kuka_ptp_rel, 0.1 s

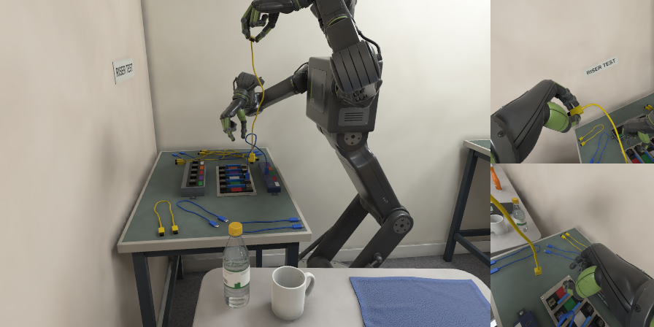R joints 58 26 -56 121 55 -81 56, 399 37 225, -18 31 -93, 87 50 -1, 16, tips 15 25 124, 15 69 125, 6 43 74, -10 40 66, -22 39 60. L joints 115 61 -48 125 -91 93 -112, 364 186 565, 39 -32 -87, -91 3 -42, 12, tips 15 -32 124, 24 -60 126, 6 -60 125, -11 -43 56, -22 -42 51. Torso joints 455. Base. Camera 500 1186 553, -10 -93 -35, -99 11 -1

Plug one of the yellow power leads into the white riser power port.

R: GRIP(15.7)
L: GRIP(0.0)
